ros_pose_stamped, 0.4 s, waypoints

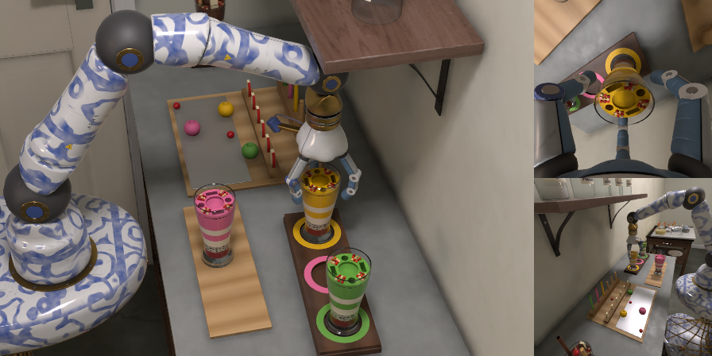R 552 -25 983, 0 1 -100, 90 43 0, 85, tips 0 -50 146, 44 26 147, -44 25 146. Base. Camera 205 -1151 2053, 16 73 -67, 98 -21 0
pose: {position: {x: 0.5521, y: -0.0249, z: 0.9828}, orientation: {x: -0.532, y: -0.847, z: -0.002, w: 0.002}}
gripper: {position: 0.0850}
thumb: {thumb_x: 0.0000, thumb_y: -0.0501, thumb_z: 0.1463}
index: {index_x: 0.0441, index_y: 0.0256, index_z: 0.1467}
middle: {middle_x: -0.0438, middle_y: 0.0250, middle_z: 0.1463}
base: {forward: 0.0000, left: 0.0000, turn_left: 0.000}

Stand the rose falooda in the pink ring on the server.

pose: {position: {x: 0.5522, y: -0.0248, z: 0.9917}, orientation: {x: -0.532, y: -0.847, z: -0.002, w: 0.002}}
gripper: {position: 0.0888}
thumb: {thumb_x: 0.0000, thumb_y: -0.0524, thumb_z: 0.1462}
index: {index_x: 0.0458, index_y: 0.0269, index_z: 0.1465}
middle: {middle_x: -0.0456, middle_y: 0.0259, middle_z: 0.1461}
